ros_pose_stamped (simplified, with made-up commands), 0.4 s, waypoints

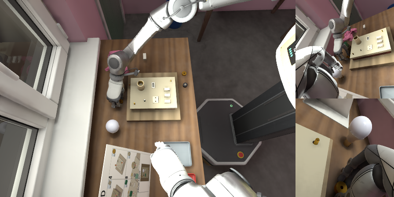R 745 -40 18, 0 0 -100, 33 94 0, 19, tips 16 33 135, 26 68 136, 7 67 136, -11 43 71. L 532 269 288, 0 0 -100, -50 86 0, 74, tips 9 10 133, 16 -112 134, 6 -47 80, -11 -43 71. Base. Camera 578 290 871, 2 -37 -93, -100 0 -3
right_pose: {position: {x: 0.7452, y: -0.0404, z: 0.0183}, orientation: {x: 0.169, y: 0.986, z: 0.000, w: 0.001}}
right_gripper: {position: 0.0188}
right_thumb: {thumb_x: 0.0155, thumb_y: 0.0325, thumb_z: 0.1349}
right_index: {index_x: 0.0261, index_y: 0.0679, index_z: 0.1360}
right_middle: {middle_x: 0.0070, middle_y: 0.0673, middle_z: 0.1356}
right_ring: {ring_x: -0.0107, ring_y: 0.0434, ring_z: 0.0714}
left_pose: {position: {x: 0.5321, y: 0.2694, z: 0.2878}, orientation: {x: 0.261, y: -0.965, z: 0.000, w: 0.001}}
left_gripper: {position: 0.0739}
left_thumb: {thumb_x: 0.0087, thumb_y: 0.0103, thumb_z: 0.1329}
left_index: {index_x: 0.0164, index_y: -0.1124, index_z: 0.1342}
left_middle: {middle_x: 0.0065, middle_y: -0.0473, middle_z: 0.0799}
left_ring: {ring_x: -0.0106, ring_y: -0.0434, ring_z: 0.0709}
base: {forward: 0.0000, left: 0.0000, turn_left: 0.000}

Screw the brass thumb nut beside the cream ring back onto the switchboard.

right_pose: {position: {x: 0.7446, y: -0.0402, z: 0.0182}, orientation: {x: 0.172, y: 0.985, z: -0.003, w: 0.001}}
right_gripper: {position: 0.0016}
right_thumb: {thumb_x: 0.0176, thumb_y: 0.0501, thumb_z: 0.1291}
right_index: {index_x: 0.0240, index_y: 0.0598, index_z: 0.1328}
right_middle: {middle_x: 0.0065, middle_y: 0.0595, middle_z: 0.1322}
right_ring: {ring_x: -0.0107, ring_y: 0.0434, ring_z: 0.0684}
left_pose: {position: {x: 0.5322, y: 0.2694, z: 0.2877}, orientation: {x: 0.268, y: -0.963, z: -0.001, w: 0.001}}
left_thumb: {thumb_x: 0.0088, thumb_y: 0.0098, thumb_z: 0.1333}
left_index: {index_x: 0.0161, index_y: -0.1124, index_z: 0.1342}
left_middle: {middle_x: 0.0063, middle_y: -0.0468, middle_z: 0.0799}
left_ring: {ring_x: -0.0106, ring_y: -0.0438, ring_z: 0.0706}
base: {forward: 0.0001, left: -0.0001, turn_left: 0.000}
